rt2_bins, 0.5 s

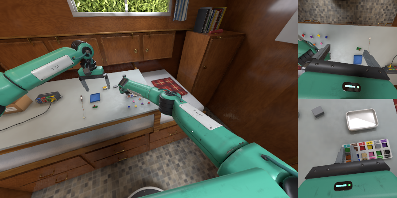R 880 44 34, 60 0 -80, 17 -98 12, 18. L 670 191 245, 0 0 -100, 0 100 0, 110. Camera 140 -14 584, 74 -14 -66, -18 -98 0

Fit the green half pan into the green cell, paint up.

0 125 90 144 129 129 128 224 128 128 128 128 128 128 0
